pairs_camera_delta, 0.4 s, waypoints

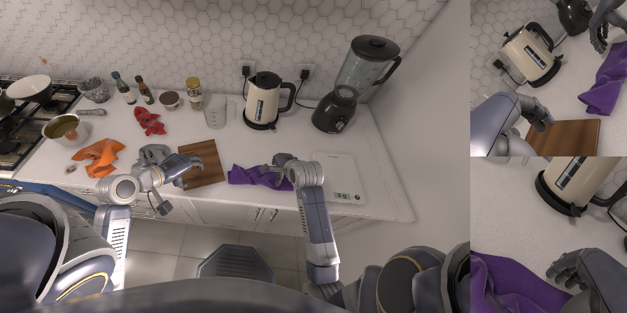R 160 63 695, -7 55 83, 6 -83 55, 79, tips 14 -1 124, 21 93 125, 4 94 125, -13 95 122, -28 95 107. L -145 64 600, 16 35 92, -60 78 -19, 60, tips 15 -9 124, 24 -85 125, 7 -85 126, -10 -40 66, -22 -39 60. Base. Head 6 57. Camera 1095, 0 -54 -84

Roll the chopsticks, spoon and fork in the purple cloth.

R: position x=-2 y=+11 z=+15 rotation rx=+0.0 ry=+0.0 rz=-0.1 grip=+1 thumb thumb_x=+0 thumb_y=+0 thumb_z=+0 index index_x=+0 index_y=+0 index_z=+0 middle middle_x=+0 middle_y=+0 middle_z=+0 ring ring_x=+0 ring_y=-1 ring_z=+0 little little_x=+0 little_y=+0 little_z=+0 | L: position x=+0 y=+0 z=+0 grip=+1 thumb thumb_x=+0 thumb_y=+1 thumb_z=+0 index index_x=+0 index_y=+0 index_z=+0 middle middle_x=+0 middle_y=-1 middle_z=+0 ring ring_x=+0 ring_y=+0 ring_z=+0 little little_x=+1 little_y=+0 little_z=-1 | base forward=+0 left=+0 turn_left=+0.0
